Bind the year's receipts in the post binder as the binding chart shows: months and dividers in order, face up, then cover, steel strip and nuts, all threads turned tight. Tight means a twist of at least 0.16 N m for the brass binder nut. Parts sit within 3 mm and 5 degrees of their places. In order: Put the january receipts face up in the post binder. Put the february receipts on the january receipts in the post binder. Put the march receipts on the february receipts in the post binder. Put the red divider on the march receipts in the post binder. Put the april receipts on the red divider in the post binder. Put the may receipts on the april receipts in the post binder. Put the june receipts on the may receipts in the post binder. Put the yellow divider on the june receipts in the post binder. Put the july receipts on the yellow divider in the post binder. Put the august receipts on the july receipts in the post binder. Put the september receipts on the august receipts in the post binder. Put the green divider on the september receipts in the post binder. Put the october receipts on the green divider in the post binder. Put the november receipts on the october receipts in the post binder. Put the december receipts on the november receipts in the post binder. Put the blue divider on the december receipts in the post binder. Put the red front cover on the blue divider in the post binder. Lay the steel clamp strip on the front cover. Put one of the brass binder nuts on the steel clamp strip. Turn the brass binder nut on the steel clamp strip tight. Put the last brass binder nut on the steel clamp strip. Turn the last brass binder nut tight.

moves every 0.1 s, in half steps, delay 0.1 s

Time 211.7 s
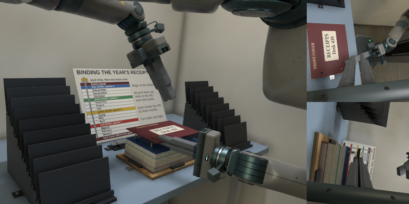C513 R510570438416500555500400500002e650573384 L515539438553585493561457434014e430474375

R503498497
hold
hold
hold
L503498497
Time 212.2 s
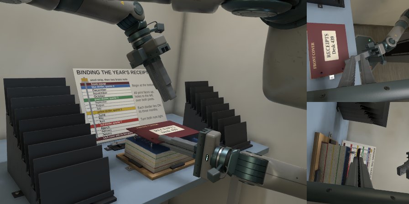C513 R510570437416500555500400500002e650573384 L515539438553585493561456434014e430474375

L503498497
hold
hold
R501500499500502500500 L488512519501500507520
R501504499 L471528539503502516500
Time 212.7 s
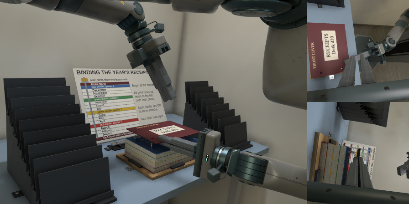C513 R510570437416500555500400500002e650573384 L515539438553585493561456434014e430474375

R501506499 L453546564506504524500
R501508499 L440558580505504530500e521494562
R503510500500500500500 L434566588507504534500
R503514500 L431570591508504536500
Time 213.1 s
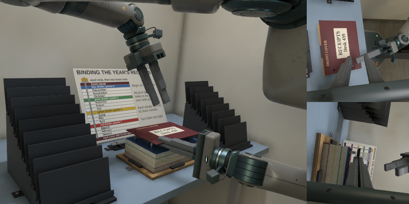C513 R510571437417500556500400500002e650573384 L507547449541591494565467431034e433474385

R503512500 L431574591508504536500
R501510499 L431576588507504534500
L433580587507504534500
L436584584507504532500e540518572
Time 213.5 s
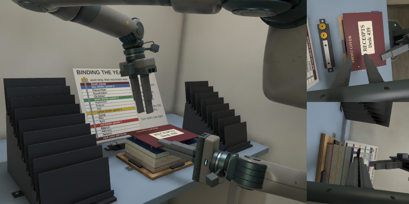C513 R510574437417501556500400501002e650573385 L496558462524597496568480429034e437475394

L440588580507504529500e540526566
L445590573506504527500
L453584561504504523500
L465570548505502517500
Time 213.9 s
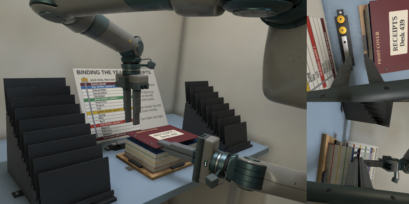C513 R510574437417501556500400501002e650574385 L485573476508600498568493427034e444480406

L479544530
hold
R503498497 L500504503503500503500
L501500499
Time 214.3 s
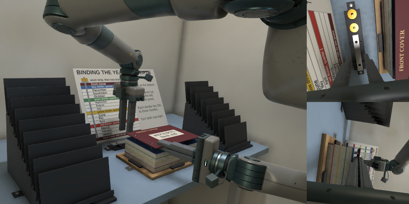C513 R510574437417501556500400501002e650574385 L481583483501600499568499426034e448484411

hold
hold
R503498500500500500512 L503514500
L504528499
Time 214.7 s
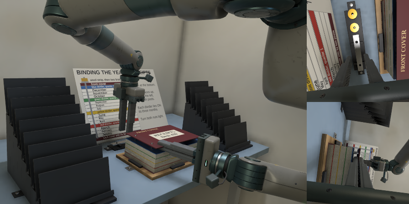C513 R510574437417501556500400501002e650573385 L481583483500600500568500426034e448485411

R513494496 L504540499
R523490493 L504542499
R535492488 L503536500
R539494487 L503528500
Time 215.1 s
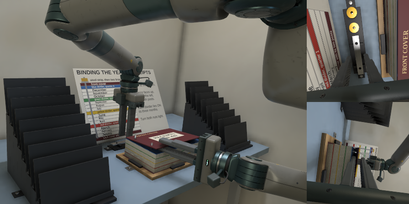C513 R512573437417501556500400501014e652573385 L481589483500600500568500426034e449488411

R542496487 L501516499
R540496485
R542498481
R541498477
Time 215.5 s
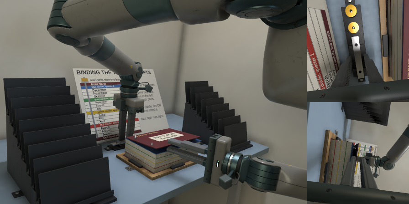C513 R518573435417501556499400501014e658571384 L481593483500600500568500426034e450491412

R529498482
hold
R506498497
hold
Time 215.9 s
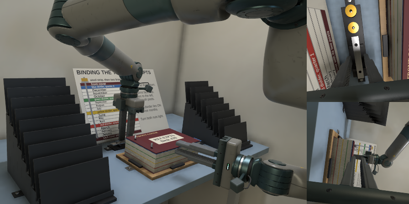C513 R523572432417501556500400501014e664570383 L481593483500600500568500426034e450491411

hold
R501498499
R507498499500500500526 L501498499500502500466
R517498501
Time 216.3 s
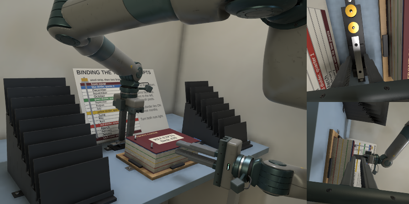C513 R524573432417501556500400501014e664570383 L481593483500600500568500426034e450491411

R532498503 L501488499
R545498505 L501468499501502501500
R552500504 L506450497501512501500
R556498506 L507440493500526500500
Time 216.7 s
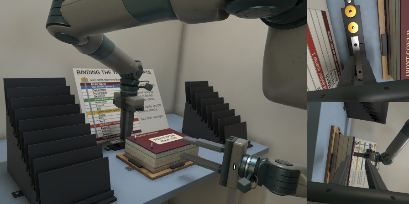C513 R529573432417501556499400501040e668569384 L481590483500600500567500425017e450490411

R554498506 L511440488500540500500
R545498505 L509440486500546500500
R532498503 L509442486500548500500
L511442488497548500500
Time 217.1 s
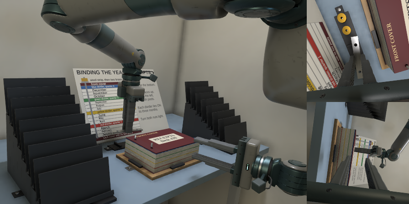C513 R538572434417501556500400501040e678565388 L483579481500600501545501411017e447482409

L511446485497550500500
L514450482500550500500
L517458477500550500500e492470491
L521466473500548500500e493472493
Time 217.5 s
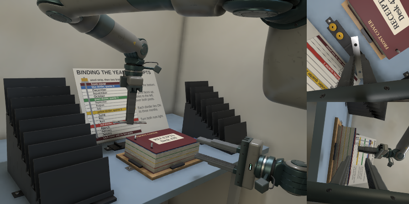C513 R539572434417501556500400501040e679565389 L484572479500600501520501402017e446478408

L526478466499548501500
L531490459497548500500
L532496455499548499500
L534500454499548499500
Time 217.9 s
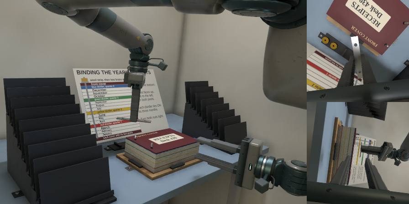C513 R539572434417501556500400501040e679565389 L488568473499600500491500400017e444474406

L535500452500548500500
L535502452500550500500
L538502452500550500500
L537502454500548500500
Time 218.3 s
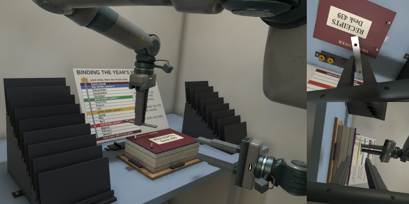C513 R539572434417501556500400501040e679565389 L494569465500600501463500407017e443474404

L538502452500548500500
L535500452499548501500e499494499
L532500455497546500500e500494500
L529500461497540500500e500490503
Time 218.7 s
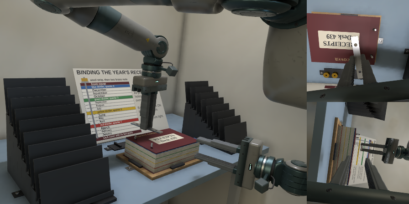C513 R538572434417501556500400501040e679565389 L501569456499600500435500424017e442473403

L523500471499528499500e501496501
L514500485500516500500
hold
hold
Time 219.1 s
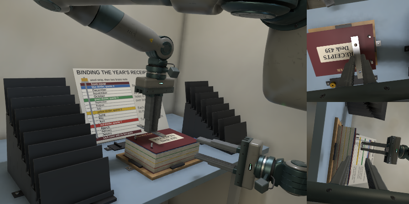C513 R539572434417501556500400501040e679566388 L503570453500600500426500432017e442473403

L501498499
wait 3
R501500499
hold
hold
R501500499
hold
hold
L492498485
L485500471
